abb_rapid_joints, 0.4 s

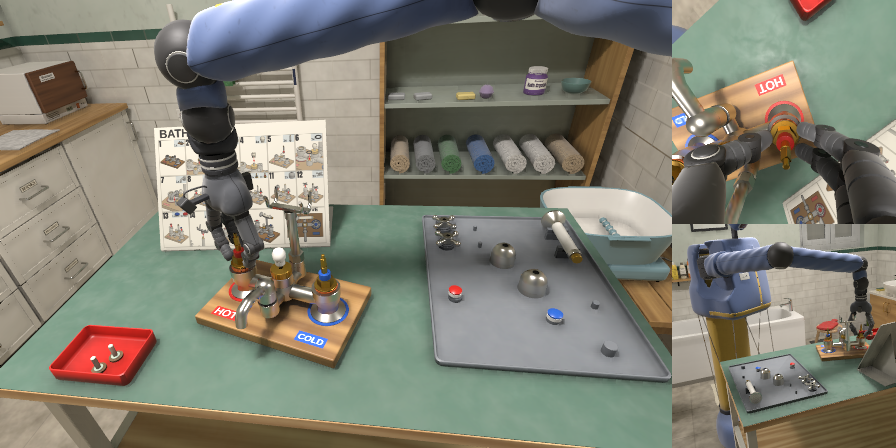R joints 98 6 -106 74 -78 10 140, 859 99 115, 1 0 -100, 95 32 1, 30, tips 0 -27 176, 15 26 178, -15 26 178. Torso joints 709. Base. Camera 227 148 552, 78 -31 -54, -40 -92 -6
MoveAbsJ [97.5,5.9,-105.8,74.2,-77.5,10.3,139.6], vmax, fine, tool0;
g_MoveTo 29.8;
Set_thumb [0.0,-26.5,175.9];
Set_index [15.2,25.7,177.9];
Set_middle [-15.2,25.9,178.1];
Set_torso [709.3];
Set_base [0.0,0.0,0.0];

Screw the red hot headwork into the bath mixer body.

MoveAbsJ [101.0,4.9,-111.8,75.5,-72.4,14.7,95.7], vmax, fine, tool0;
g_MoveTo 32.6;
Set_thumb [0.0,-28.0,175.8];
Set_index [15.2,26.5,177.8];
Set_middle [-15.2,27.9,178.1];
